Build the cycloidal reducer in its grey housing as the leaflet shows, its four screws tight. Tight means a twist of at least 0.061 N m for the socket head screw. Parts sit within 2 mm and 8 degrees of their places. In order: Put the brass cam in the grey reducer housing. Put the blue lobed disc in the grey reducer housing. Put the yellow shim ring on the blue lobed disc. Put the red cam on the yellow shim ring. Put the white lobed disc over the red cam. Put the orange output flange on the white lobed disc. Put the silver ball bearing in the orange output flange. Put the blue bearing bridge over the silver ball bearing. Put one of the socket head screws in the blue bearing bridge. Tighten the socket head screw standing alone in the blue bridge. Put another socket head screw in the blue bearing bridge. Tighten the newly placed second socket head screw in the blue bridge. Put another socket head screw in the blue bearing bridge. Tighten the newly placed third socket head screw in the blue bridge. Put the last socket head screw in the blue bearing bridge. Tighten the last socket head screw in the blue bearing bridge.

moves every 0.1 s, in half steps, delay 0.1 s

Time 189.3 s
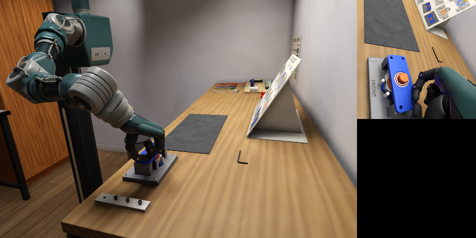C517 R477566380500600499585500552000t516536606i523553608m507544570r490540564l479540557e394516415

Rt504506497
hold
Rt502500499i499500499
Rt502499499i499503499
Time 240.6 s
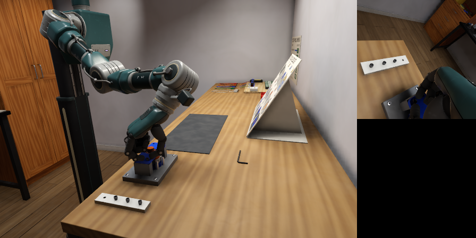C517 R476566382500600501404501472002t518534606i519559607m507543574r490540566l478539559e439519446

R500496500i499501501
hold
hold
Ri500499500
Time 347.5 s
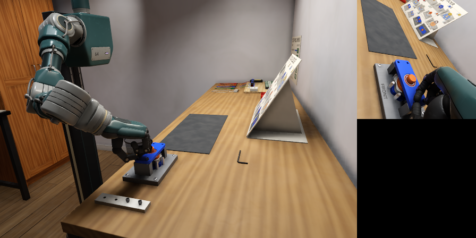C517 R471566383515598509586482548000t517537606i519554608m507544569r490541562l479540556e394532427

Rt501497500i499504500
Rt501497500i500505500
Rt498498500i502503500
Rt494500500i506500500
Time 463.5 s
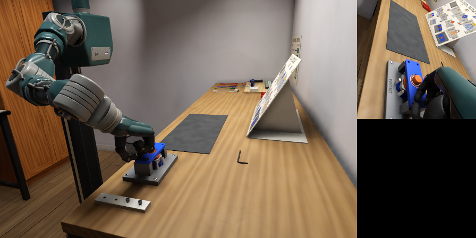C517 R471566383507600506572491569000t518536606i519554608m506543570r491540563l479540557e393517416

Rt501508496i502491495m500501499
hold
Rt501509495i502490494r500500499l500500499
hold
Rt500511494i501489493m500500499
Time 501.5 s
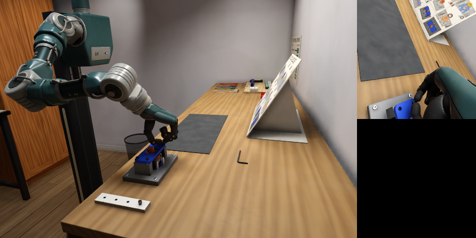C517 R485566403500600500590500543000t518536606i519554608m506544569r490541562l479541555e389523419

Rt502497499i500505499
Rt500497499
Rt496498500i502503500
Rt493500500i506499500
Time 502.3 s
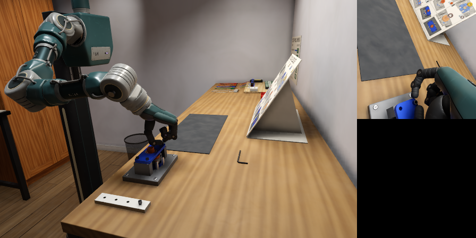C517 R485566403500600500590500543000t510535605i527555607m506544569r490541562l479541555e388523419

Rt505507499i496493498
Rt505504499
Ri497495498
Rt505504498i497495497
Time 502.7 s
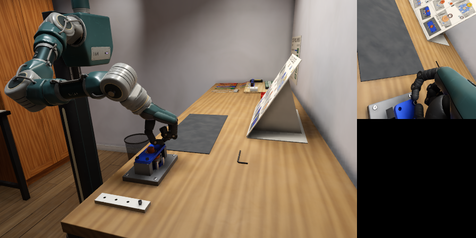C517 R485566403500600500590500543000t512537606i525553608m506544569r490541562l479541555e389523419

Rt505505497i497495497
Rt505505497i497495497
Rt505505497i497495497
Ri497495497
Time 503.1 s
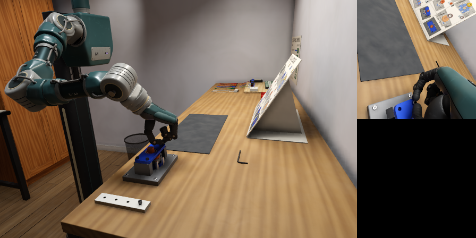C517 R485566403500600500590500543000t515536606i522553608m506544569r490541562l479541555e389523419

Rt504506497
Rt504506497
Rt502499499i500501499
Rt502498499i499504499
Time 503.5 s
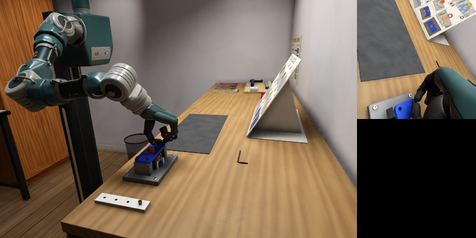C517 R485566403500600500590500543000t518536606i519554608m507544569r490541562l479541555e389523419

Rt501497499i499505499
Rt498498500i501504500
Rt494499500i505501500
Rt492501500i508498500
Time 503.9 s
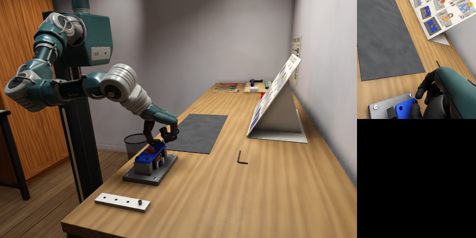C517 R485566403500600500590500543003t518534605i519559607m506544569r490541562l479541555e388523419

Rt493502500i507497500
Rt497503500i503495500
Rt501505500i498494499
Rt504507499i495492498
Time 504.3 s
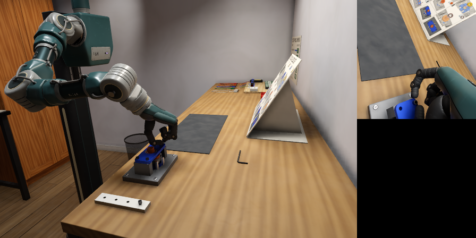C517 R485566403500600500590500543000t510536605i527555607m506544569r490541562l479541555e388523419

Rt505505499i496494498
hold
Rt505504498
Rt505504497i497495496
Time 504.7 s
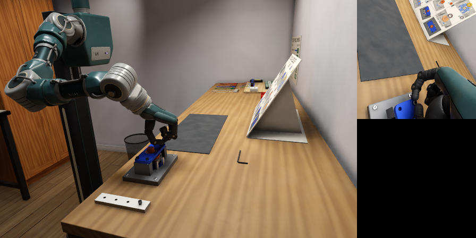C517 R485566403500600500590500543000t512537606i524553608m506544569r490541562l479541555e389523419

Rt505505497
Rt505505497i496495497
Rt505505497i497495497
Rt505506497
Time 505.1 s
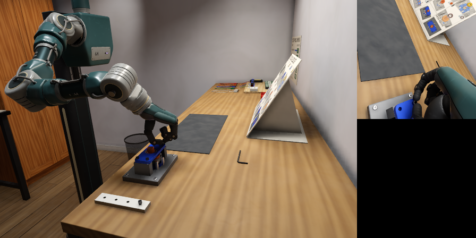C517 R485566403500600500590500543000t515536606i520554608m506544569r490541562l479541555e389523419

hold
Rt502500499i500500499
Rt502499499i500503499
Rt502497499i499505499
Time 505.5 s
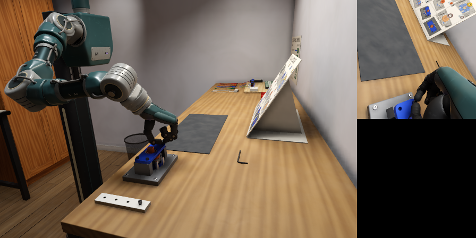C517 R485566403500600500590500543000t518536605i519555608m506544569r490541562l479541555e389523419

Rt500497500i500504500
Rt496499500i504502500
Rt492501500i507499500
Rt491502500i507497500
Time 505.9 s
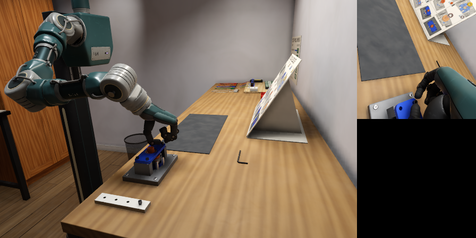C517 R485566403500600500590500543003t517534605i521559607m506544569r490541562l479541555e388523419

Ri504496500
Rt500504500i500495499
Rt504506499i496493498
Rt505507498i495493497
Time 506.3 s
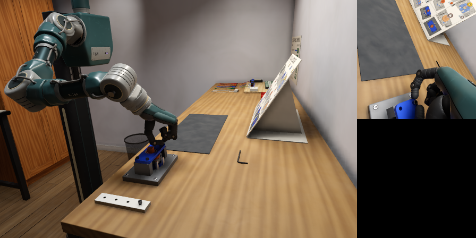C517 R485566403500600500590500543000t511537605i526553607m506544569r490541562l479541555e388523419

Rt505504499i497495498
hold
Ri498495497
Rt505504497i497495497
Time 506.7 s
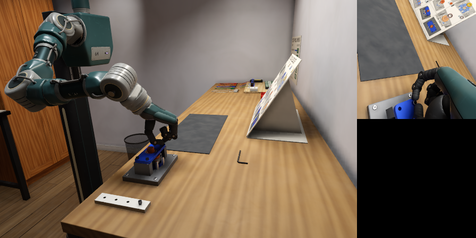C517 R485566403500600500590500543000t513538606i524553608m506544569r490541562l479541555e389523419

Rt506505497
Ri498495497
Rt505505497i498495497
hold
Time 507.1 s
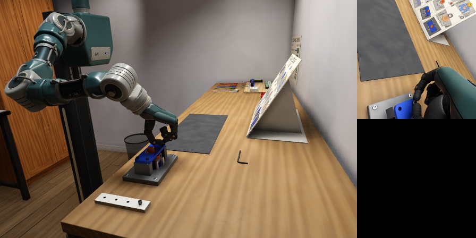C517 R485566403500600500590500543000t516536606i521554608m506544569r490541562l479541555e389523419

hold
Rt502499499i500502499
Rt502498499i500505499
R499500503t501497500
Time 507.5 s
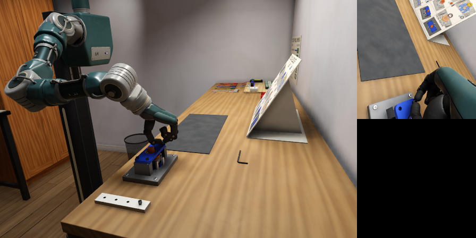C517 R485566403500600500590500543000t519536605i519555607m507544569r490541562l479541555e389523419

Rt497498500i502503500
Rt493499500i505500500
Rt491501500i507497500
Rt493502500i505496500
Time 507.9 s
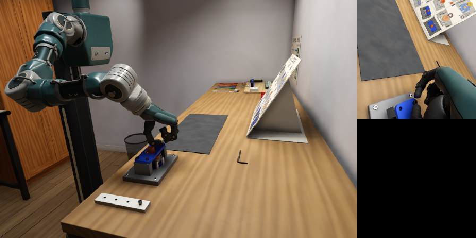C517 R485566403500600500590500543003t514534605i523559607m506544569r490541562l479541555e389523419

Rt498503500i502495500
Rt503505499i498494499
Rt505507499i496493498
Rt505505499
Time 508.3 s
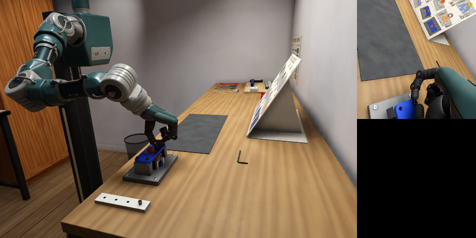C517 R485566403500600500590500543000t512538605i525552607m506544569r490541562l479541555e389523419

hold
Ri497495497
Rt505504497
Ri496495496
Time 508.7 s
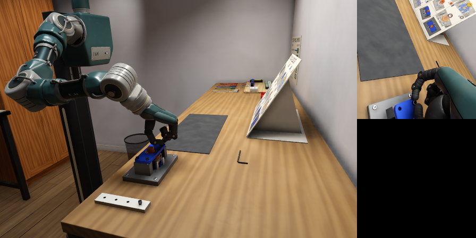C517 R485566403500600500590500543000t513537606i524553608m506544569r490541562l479541555e389523419

Rt505505497
Rt505505497
Rt505506497i500495497
Ri500495497
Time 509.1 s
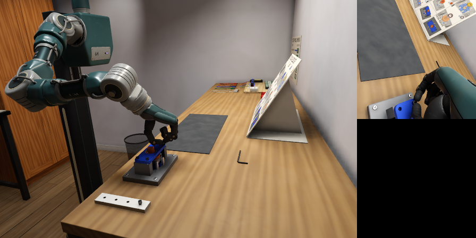C517 R485566403500600500590500543000t517536606i520554608m506544569r490541562l479541555e389523419

Rt502500500i499501500
Rt502499499i499504499
Rt501497499i499505499
Rt499498500i501504500
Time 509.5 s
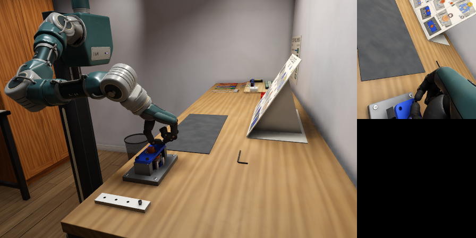C517 R485566403500600500590500543000t519535605i519556607m506544569r490541562l479541555e389523419

Rt495499500i504501500
R499498503t492501500i507498500
Rt492501500i507497500
Rt495502500i503496500
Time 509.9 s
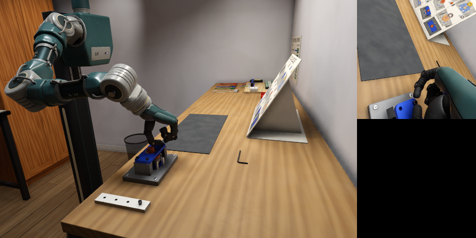C517 R485566403500600500590500543002t513535605i524558607m506544569r490541562l479541555e389523419

Rt500504500i499494499
Rt504507499i496493498
Rt505507498i496493497
Rt505504499i497495498
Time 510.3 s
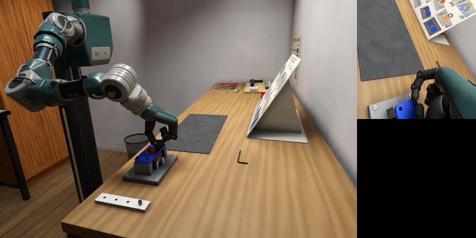C517 R485566403500600500590500543000t511538605i525553607m506544569r490541562l479541555e389523419

Rt505504498
Rt506504498i497495497
Rt506504497
Ri497495497
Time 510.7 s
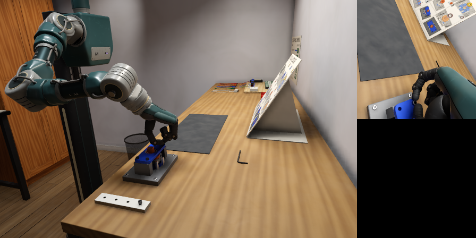C517 R485566403500600500590500543000t514537606i523553608m506544569r490541562l479541555e389523419

Rt505505497
Ri498495497
Rt504506497
hold
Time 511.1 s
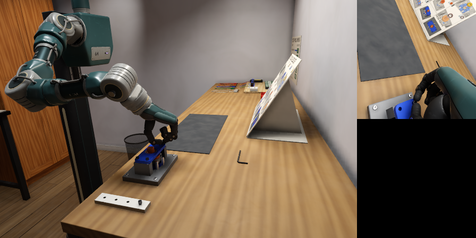C517 R485566403500600500590500543000t517536606i520554608m506544569r490541562l479541555e389523419

Rt502499499i499502499
Rt502498499i499505499
Rt501497499
Rt497498500i503503500
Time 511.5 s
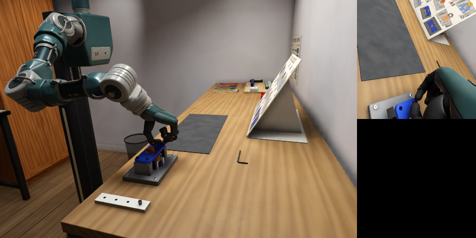C517 R485566403500600500590500543001t519535605i519557607m507544569r490541562l479541555e389523419

Rt493500500i507500500
Rt491502500i508497500
Ri505496500
Rt498503500i500495499
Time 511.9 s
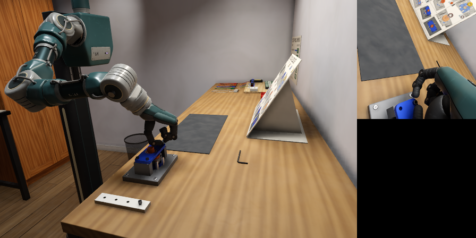C517 R485566403500600500590500543001t511535605i526557607m506544569r490541562l479541555e389523419

Rt503506499i497494498
Rt505507499i496493498
Rt505504499i497495498
hold
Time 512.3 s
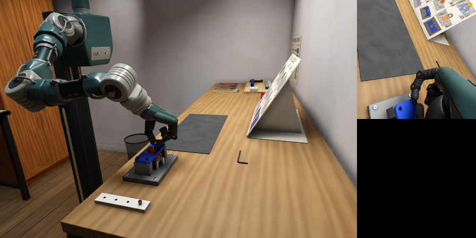C517 R485566403500600500590500543000t512538605i525552607m506544569r490541562l479541555e389523419

Rt505504498i496495497
Rt505504498
Rt505505497i496495497
Rt505505497i498495497
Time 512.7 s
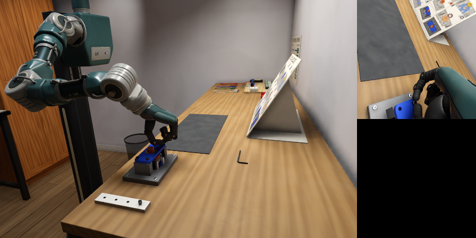C517 R485566403500600500590500543000t514537606i522553608m506544569r490541562l479541555e389523419

Rt505506497i499495497
Ri500495497
Rt504506497
Rt502499499i499501499
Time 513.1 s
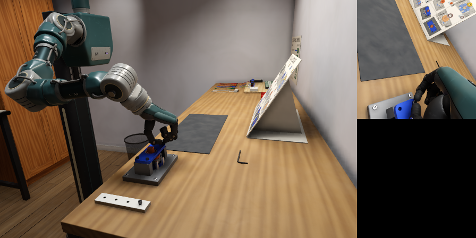C517 R485566403500600500590500543000t517536606i520554608m506544569r490541562l479541555e389523419

Rt502498499i499504499
Rt501497500i499505500
Rt498498500i501504500
Rt494500500i505501500
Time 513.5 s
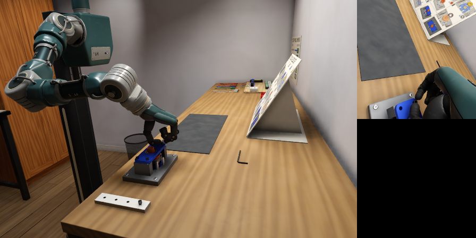C517 R485566403500600500590500543003t519534605i518558607m506544569r490541562l479541555e389523419

R499498503t492501500i508498500
Rt492502500i506497500
Rt496502500i502496500
Rt501505499i498494498
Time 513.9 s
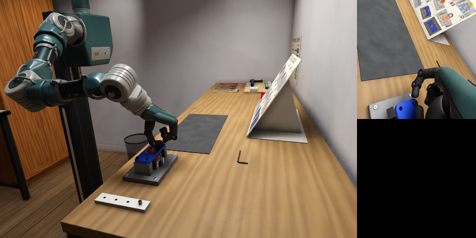C517 R485566403500600500590500543000t510535605i526557607m506544569r490541562l479541555e389523419

Rt505507498i496492497
Rt506505499
Ri497495498
Rt505504498
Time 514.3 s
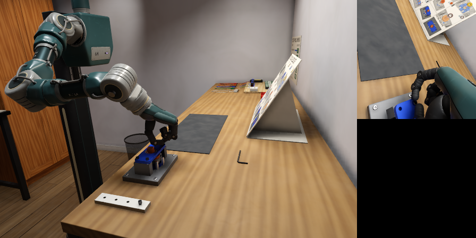C517 R485566403500600500590500543000t512538606i525553607m506544569r490541562l479541555e389523419

Rt505504498i497495497
Rt505505497i497495497
Rt505505497i497495497
Rt505505497
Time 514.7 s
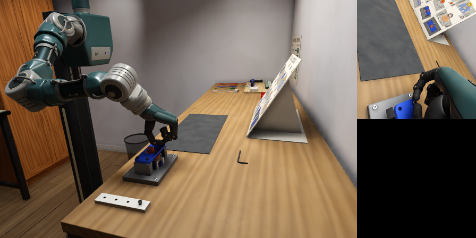C517 R485566403500600500590500543000t515537606i522554608m506544569r490541562l479541555e389523419

Rt505506497
Ri499495497
Rt502500499i498500499
Rt502499499i499503500
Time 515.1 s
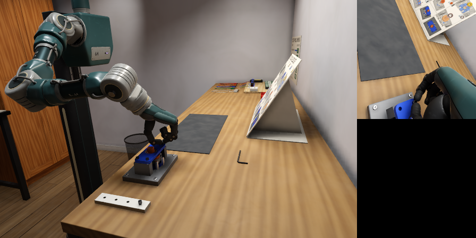C517 R485566403500600500590500543000t518536606i519554608m506544569r490541562l479541555e389523419

Rt502497499i500505500
Rt500498500
Rt496499500i504502500
Rt492500500i507499499
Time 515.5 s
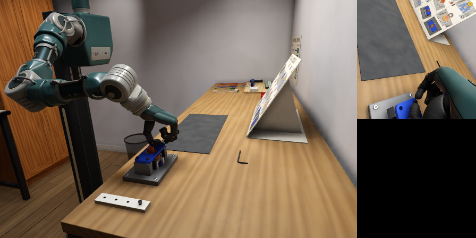C517 R485566403500600500590500543003t519534605i519559608m506544569r490541562l479541555e389523419

Rt491501500i507497499
Rt495502500i504496499
Rt500504500i500495500
Rt503506499i496493499
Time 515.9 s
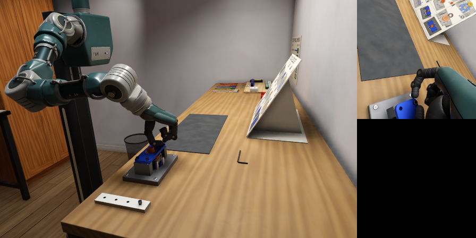C517 R485566403500600500590500543000t510535605i527555607m506544569r490541562l479541555e389523419

Rt504507498i495493498
Rt505504499
hold
Ri498495497
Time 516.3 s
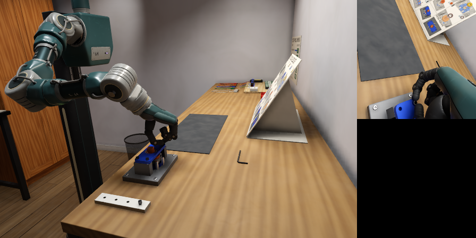C517 R485566403500600500590500543000t512537606i523553608m506544569r490541562l479541555e389523419

Rt505505497
Rt506505497i498495497
hold
Rt505505497i498495497
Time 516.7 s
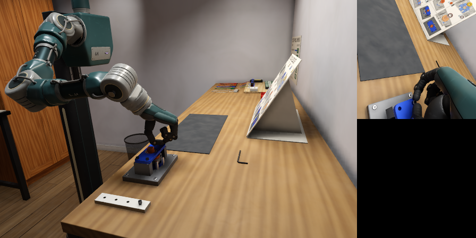C517 R485566403500600500590500543000t516536606i522554608m506544569r490541562l479541555e389523419

hold
hold
Rt502499499i499502499
Rt502498499i499505499
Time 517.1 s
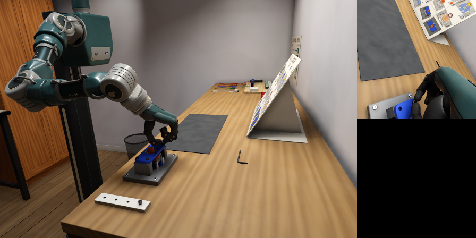C517 R485566403500600500590500543000t518536606i519554608m506544569r490541562l479541555e389523419

Rt501497499
Rt497498500i502503500
Rt494500500i506500500
Rt491501500i508498500
